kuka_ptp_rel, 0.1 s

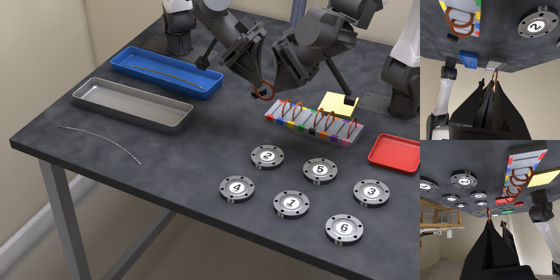R joints 47 1 112 22 58 -32, 287 47 139, 2 80 -60, -100 -1 -5, 1. L joints 23 -18 125 41 44 -51, 276 98 141, 4 -81 -59, 100 4 2, 22. Camera 1346 611 957, -65 -43 -63, -51 86 -5

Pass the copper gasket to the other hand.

R: PTP_REL {A1 0.01, A2 0.00, A3 0.00, A4 -0.27, A5 -0.77, A6 0.00}
R: GRIP(0.0)
L: PTP_REL {A1 0.22, A2 0.50, A3 -0.22, A4 -0.44, A5 0.12, A6 -0.36}
L: GRIP(22.2)
